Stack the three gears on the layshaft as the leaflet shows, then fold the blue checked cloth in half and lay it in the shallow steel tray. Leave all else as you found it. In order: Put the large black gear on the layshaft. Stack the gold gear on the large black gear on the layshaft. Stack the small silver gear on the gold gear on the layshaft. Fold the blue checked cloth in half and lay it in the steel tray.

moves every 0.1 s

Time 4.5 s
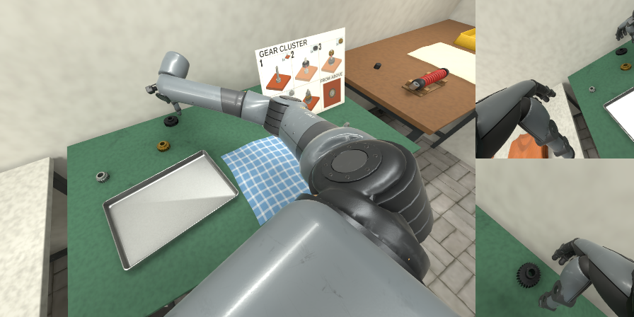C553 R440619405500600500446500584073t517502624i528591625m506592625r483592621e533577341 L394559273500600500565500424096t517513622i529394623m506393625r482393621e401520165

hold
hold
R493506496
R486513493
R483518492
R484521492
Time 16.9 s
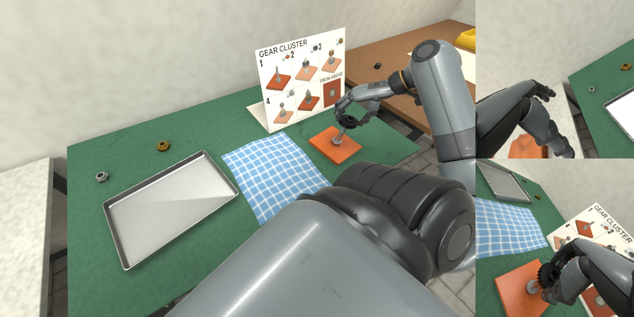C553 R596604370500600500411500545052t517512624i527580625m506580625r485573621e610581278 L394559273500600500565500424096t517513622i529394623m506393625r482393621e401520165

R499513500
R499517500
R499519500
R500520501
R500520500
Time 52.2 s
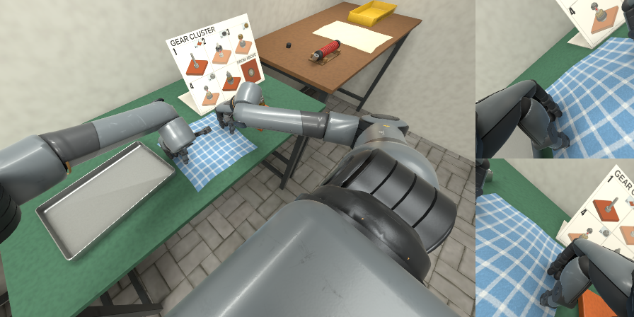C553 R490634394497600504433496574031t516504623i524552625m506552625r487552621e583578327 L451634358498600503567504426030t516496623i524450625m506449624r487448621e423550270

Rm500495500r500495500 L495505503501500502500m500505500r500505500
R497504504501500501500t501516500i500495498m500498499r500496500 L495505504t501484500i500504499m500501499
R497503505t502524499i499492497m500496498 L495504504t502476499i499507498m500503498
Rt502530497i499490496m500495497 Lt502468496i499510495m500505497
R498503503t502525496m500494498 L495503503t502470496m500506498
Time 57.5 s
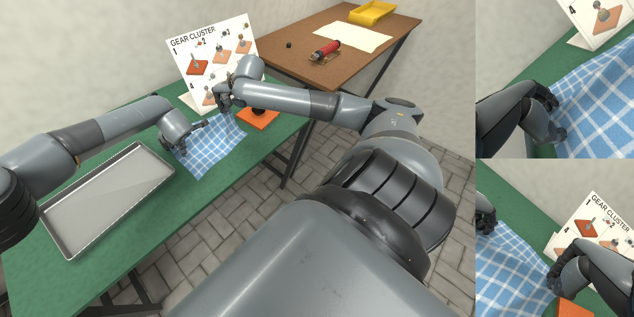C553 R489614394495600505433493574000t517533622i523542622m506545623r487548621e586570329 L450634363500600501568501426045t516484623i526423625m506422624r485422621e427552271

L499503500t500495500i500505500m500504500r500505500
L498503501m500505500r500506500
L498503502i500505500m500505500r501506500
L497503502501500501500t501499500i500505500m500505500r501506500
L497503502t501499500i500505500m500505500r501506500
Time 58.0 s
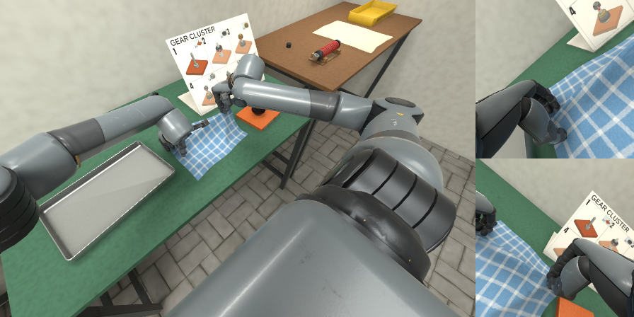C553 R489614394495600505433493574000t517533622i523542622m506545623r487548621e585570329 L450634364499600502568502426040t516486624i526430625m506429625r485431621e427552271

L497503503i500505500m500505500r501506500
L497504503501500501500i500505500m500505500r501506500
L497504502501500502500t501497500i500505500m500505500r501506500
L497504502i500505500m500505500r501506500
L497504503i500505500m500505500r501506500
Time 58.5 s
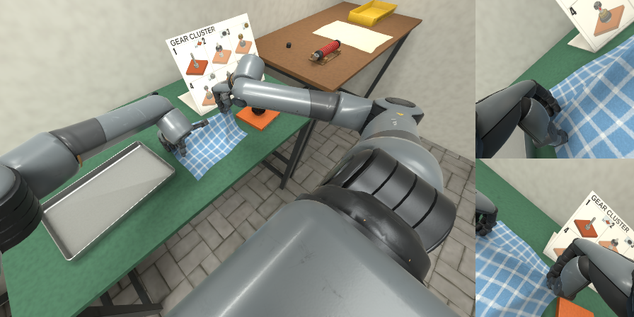C553 R489614395495600505433493574000t517533622i523542622m506545623r487548621e585570329 L449634365498600502567503426037t516490624i525438625m506436625r486440621e428552272

L496504503501500501500i500505500m500505500r501506499
Li500505500m500506500r501506499
L496504502i500505500m500506500r501506500
L496504503502500502500i499505500m500506500
L496504503i499506500m500506500r500505500
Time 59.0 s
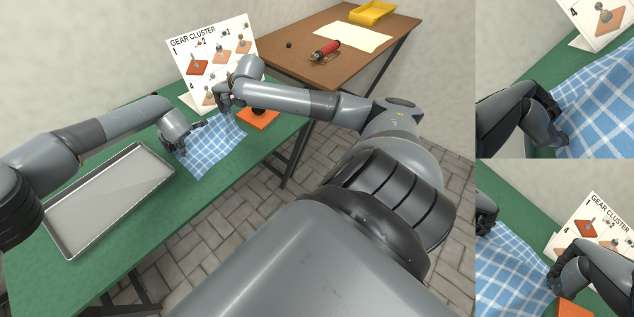C553 R489614395495600505433493574000t517533622i523542622m506545623r487548621e585570329 L448634366497600503567504426033t516494624i524445625m506444625r487449621e428552272

L496504503i499506500m500506500r500504500
L495504503i499506499m500506499
Lt501489500i500503499m500502499
L496503503t501481499i500505498m500503498
L495503503t502474498i499507497m500504498
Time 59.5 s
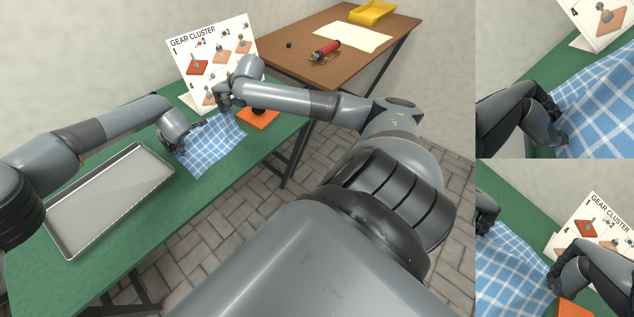C553 R489614394495600505433493574000t517533622i523542622m506545623r487548621e585570329 L447634367497600503567504426022t516490624i524452624m506450624r487452621e428553272

L496502502t502470496i499510496m500506498
L497501502t503474495i499509496m500506498
L498500501t502483496m500505499
L499497500t502486497
L500491500
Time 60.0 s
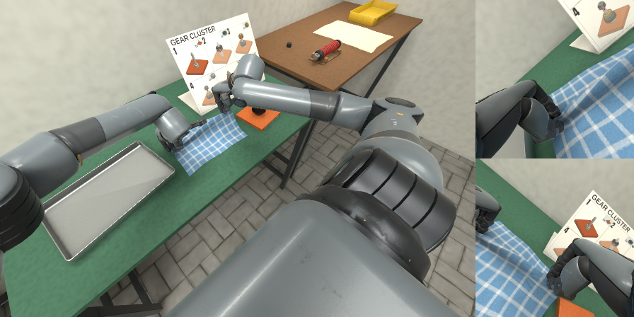C553 R489614394495600505433493574000t517533622i523542622m506545623r487548621e586570328 L447633367497600504567505426000t517471622i523457622m506456623r487452621e428552272

L500483499t502486496
L500477497501500501500t501486496
L502474495
L502472493
L502473492
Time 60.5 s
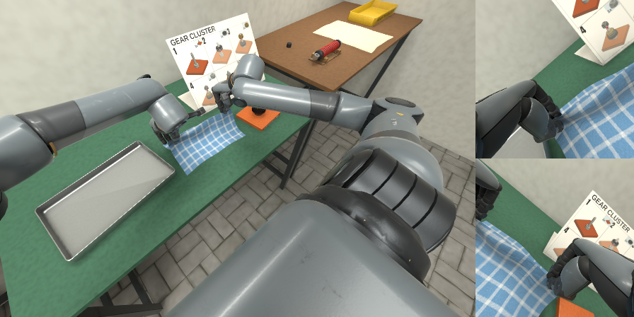C553 R489614394495600505433493574000t517533622i523543622m506545623r487548621e586570328 L447620364495600505567507426000t516471622i523456622m506456623r487452621e424544270

L501478493500500500500
L501483495
L500491497
hold
hold
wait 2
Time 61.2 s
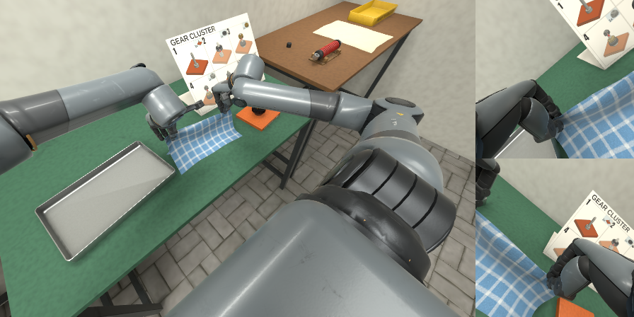C553 R489614394495600505433493574000t517533621i523542622m506545623r487548621e586570328 L448614362495600505567507426000t516471622i523456622m506456623r487452621e422539268

hold
R498490499 L499490498
R496478499501500501500 L498478497501500501500
R492466498 L495466495501499501500
R488459497501499501500 L491459493501498501500
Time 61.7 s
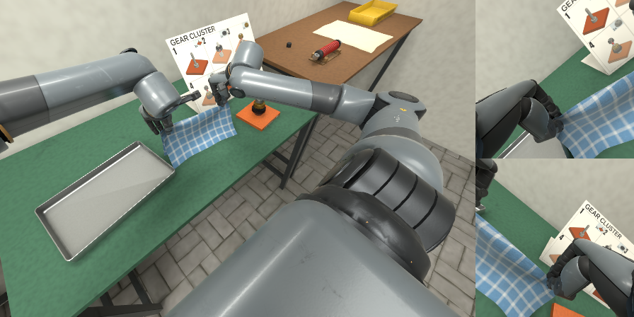C553 R486603394494600506433491573000t517533621i523543622m506545623r487548621e585567330 L446603361494600506568508427000t516471622i523456622m506456623r487452621e419534267

R480457494501498502500 L484457490502498502500
R473460491502497502500 L477461486502498502500e480480481
R465469487502497502500 L469469482501498502500
R458479485501498502500 L463480479501498502500
R454489483501498502500 L459489478501498502500
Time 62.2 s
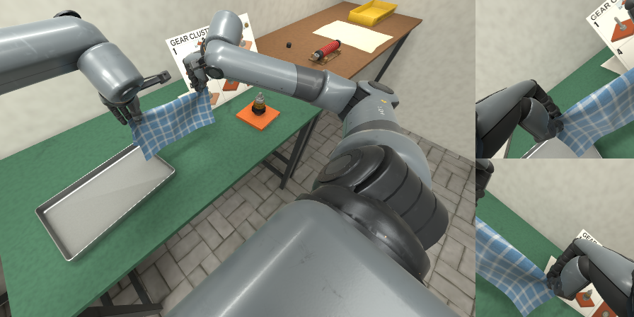C553 R468587388490599509430487570000t517533621i523542622m506545623r487548621e575566337 L430586352490599510570514430000t516471622i523456622m506456623r487452621e408524256

R453496482502498502500 L457496478501498501500
R453500482502498502500 L457501478501498501500
R453502481502498502500 L457503478501498501500
R453502481 L457503478501498502500
R453502481502499501500 L457502478501498502500
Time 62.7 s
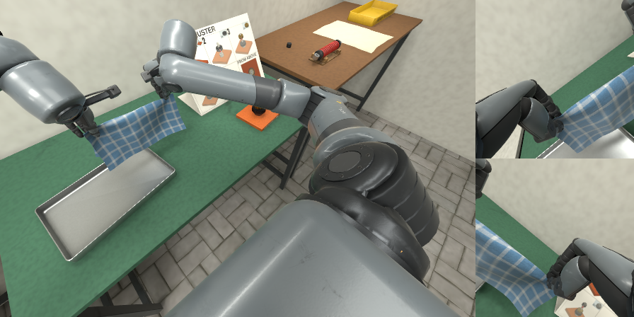C553 R443587378487599511428483567000t517533621i523543622m506545623r487548621e554572342 L406586340487598512572518433000t516471622i523456622m506456623r487452621e396522239

R453502481502498502500 L458503477501498501500
R453502481502498502500e461503501 L458503477501498501500
R454502482502498502500e461500500 L457502478501498502500
R454502482502497502500 L457502478501498502500
R454502481501497502500 L458503478501497501500
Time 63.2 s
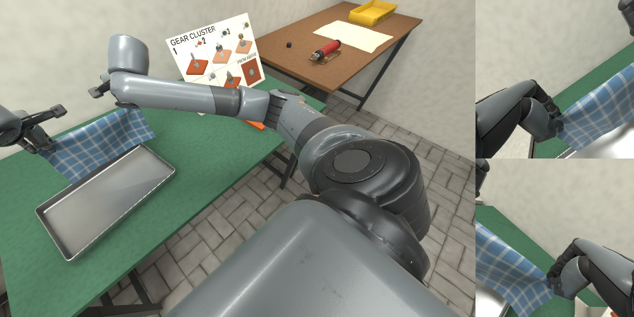C553 R417588368484598513426479564000t517533621i523543622m506545623r487548621e531574343 L382588328484598513574521436000t516471622i523456622m506456623r487452621e389523222

R453502481501497502500 L458502478502497501500
R455504482502497502500 L459504478502497502500
R460508482502497502500 L464508479501497502500
R478519485 L480519483
R498529488e503512496 L498529487
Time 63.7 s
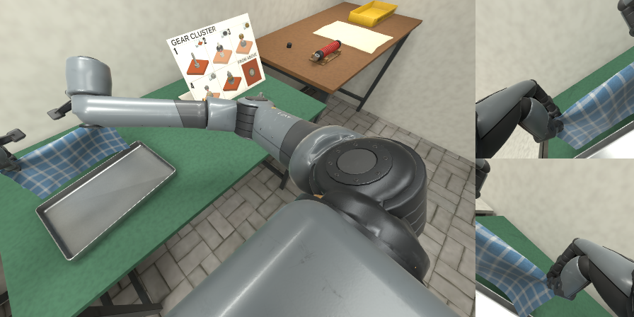C553 R398594358482597515424476560000t517533621i523543622m506545623r487548621e514575338 L366594317481597514576524440000t516471622i523456622m506456623r487452621e387526211

R513531488499500500500 L513531487500500499500
R520528486498500498500 L521526486499500498500
R523525483498500498500 L523524482498499498500
R523524481498500497500 L523524481498499497500
R523524481498500497500 L523524481497500497500
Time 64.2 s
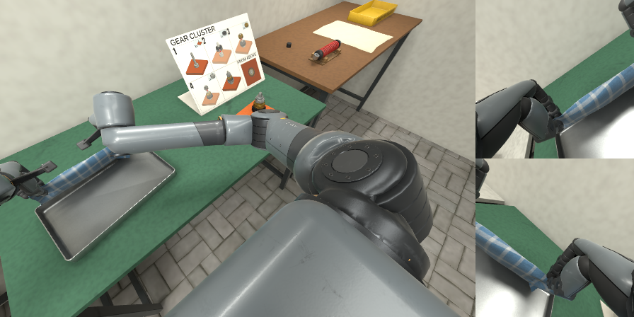C553 R409609349485598512423481561000t517533621i523543622m506545623r487548621e523583336 L377609308485598512578519440000t516471622i523456622m506456623r487452621e386530207

R523524483498500497500 L523523482497500497500
R522523484498500497500 L522522484498500497500e499503498
R521522484498500497500 L521522484498500498500e499503500
R520522484498499497500 L520521484498500498500
R520522484498500497500 L520521484498500497500
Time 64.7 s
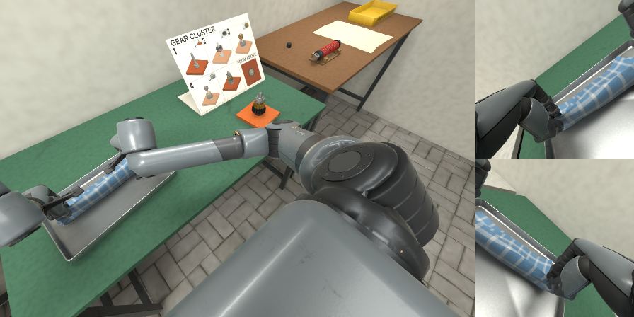C553 R421622340490599508422487561000t517533621i523543622m506545623r487548621e533590334 L388621299490599508578513439000t516471622i523456622m506456623r487452621e385533206

R520521485498500498500 L520522484498500497500
R519521485498500498500e516506497 L519521485498500498500
R516517488498500498500 L516517488498500498500
R511512491498500498500 L512512492
R505507495 L506507495
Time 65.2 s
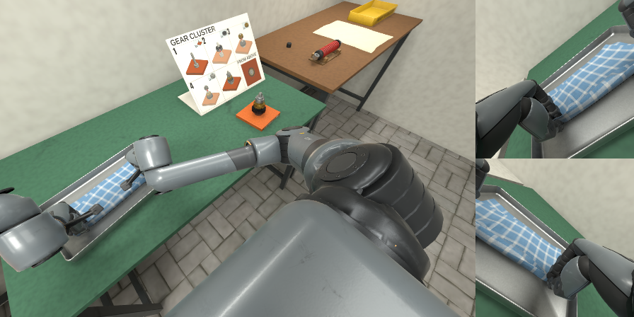C553 R429630333493600505422491561000t517533621i523543622m506545623r487548621e541593332 L397631292493600506579509439000t516471622i523456622m506456623r487452621e384537207

L501502498
hold
hold
hold
R502499499 L502499499t502487497i500506498m500501499
R503498498t501504499i500504501m500505500r499507501 L503498498t501492499i500497501m500494501r499494500
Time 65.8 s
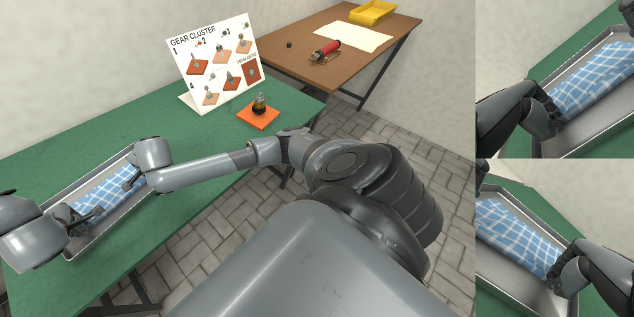C553 R430630333493600505421491561000t517533621i523543622m506545623r487548621e541593332 L398631292493600505579509439000t516470622i523455623m506455623r487452621e384537207

R504498497t500495501i502518503m500513501r499513501 L504497497t501501500i502483502m500480503r499485501
R504498497t500490502i502524503m500523501r498520500 L504497497t500507501i502475502m500477502r498478500
R504498497t500489502i502522501m500518501r499515500 L503498497t500510502i502477501m500483501
R503497498i501514500m500512500r499507499 L503498497t500507501m500489499
R503497498m500507501r499506499 L503498497
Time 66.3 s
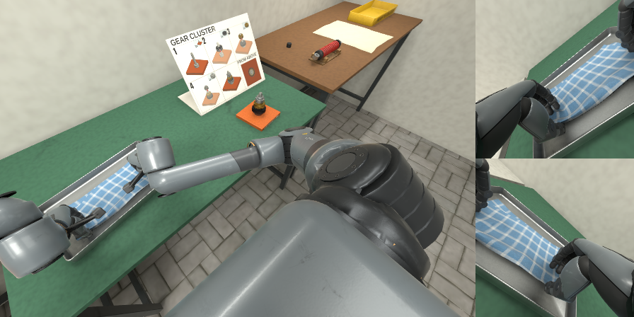C553 R432629332493600505421491561029t517523623i526569625m506568624r486567621e543593332 L399629290493600506579509439030t517477624i526429625m506431625r485430621e384536206

R503497497m500504500 L503496498i500499500
R502489498i500501500 L503489499r500499500
R501480499 L501481500
R501473501 L500474499
R501468501 L499468498
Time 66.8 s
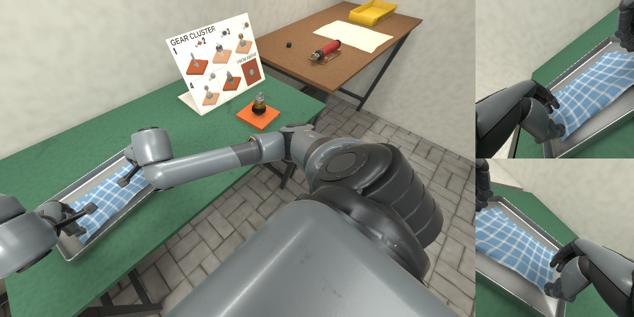C553 R433620331493600505421491561032t517522623i526571625m506571624r485571621e543592333 L400620290493600506579509439032t517477623i526429625m506429624r485429621e385532203

R503462504e496485510 L497462496
R505458506e497483511 L496459494
R505460506e497484510 L495460493
R505464506 L495464494
R504473505 L496474496
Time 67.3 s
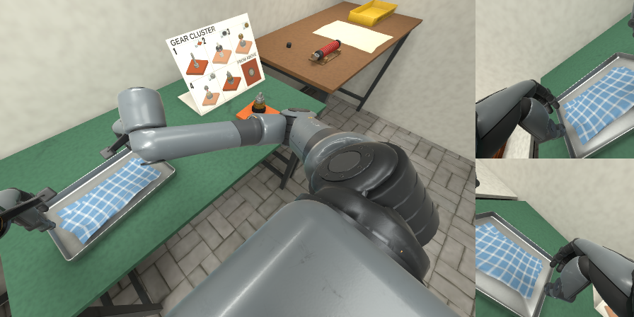C553 R435599334493600505421491561032t517522623i526571625m506571624r485572621e541584339 L397599287493600506579509439032t517477623i526429625m506429624r485429621e388524191

R502484503 L497484497
R501493502
L500498500
hold
hold
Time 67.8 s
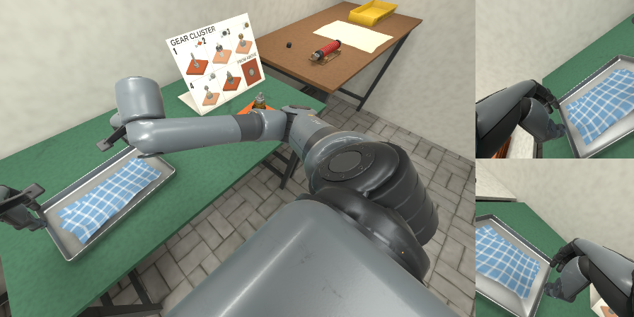C553 R436596335493600505421491561032t517522623i526571625m506571624r485572621e541582339 L397596286493600505578509439032t517477623i526429625m506429624r485429621e390522188

L496508503501503500500t500498500i500503500m500502500r500504500
R500500500 L491517507501507501500t500495500i499505500m500505500r501506500
L485527511502511502500i499505500e497507504
L481534515503515502500t500496500i499506500m500505500r501506500e496509506
L479539517503517502500t500497500i500505500m500505500
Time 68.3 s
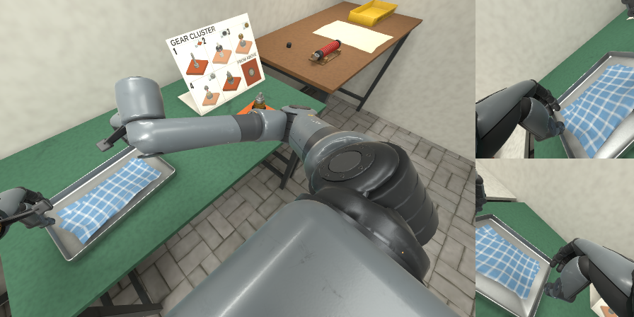C553 R435596335493600505421491561032t517522623i526571625m506571624r485572621e541582339 L390609292492599510565513425021t517472623i525435625m506435624r486436621e388526190

L479540517504517503500t500497500
L481538515504516503500t500496500m500503500
L484532512503514502500t500498499i500503499m500501500
L489525508502509501500t500493498i500505498m500502499
L494519504502504501500t499500500i500501500m500500501
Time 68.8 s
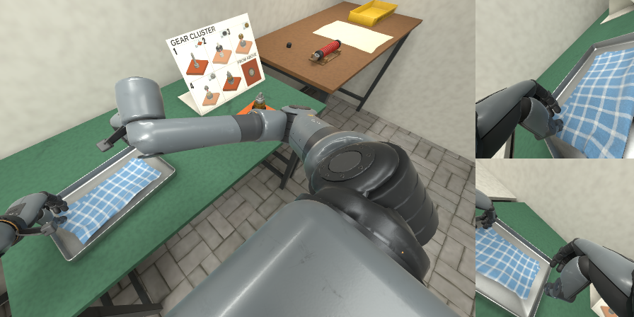C553 R436597335493600505421491561032t517522623i526571625m506571624r485572621e541582339 L382627299492598516545518413010t517466622i525441624m506439624r486438621e385534196

L498516502t500497500i500501500m500501500
L500514501500500500500t501494499i500503500m500502500
L500513500t500501501i500498501m500500499
L500511500i500497501m500499500
L500506500
